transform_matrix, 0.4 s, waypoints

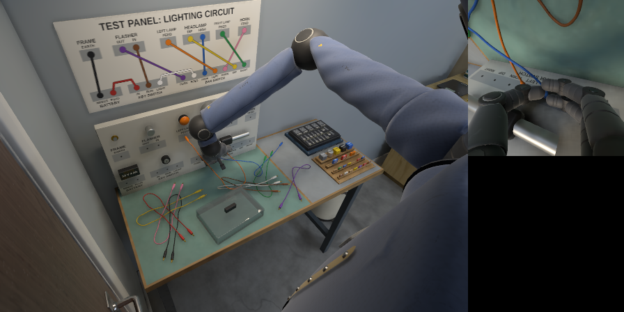R 863 -274 69, 47 -44 -77, 29 90 -33, 0, tips 0 -13 160, 15 2 160, -15 11 162. Base. Camera 110 247 912, 57 -47 -68, -62 -79 3
matrix: -0.834 0.292 0.468 0.863 0.070 0.897 -0.436 -0.274 -0.547 -0.331 -0.769 0.069; gripper: 0.000; thumb: 0.000 -0.013 0.160; index: 0.015 0.002 0.160; middle: -0.015 0.011 0.162
base: 0.000 0.000 0.000

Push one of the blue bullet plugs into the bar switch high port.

matrix: -0.833 0.294 0.469 0.863 0.071 0.898 -0.435 -0.274 -0.549 -0.329 -0.769 0.070; gripper: 0.016; thumb: 0.000 -0.020 0.158; index: 0.015 0.020 0.160; middle: -0.015 0.019 0.159
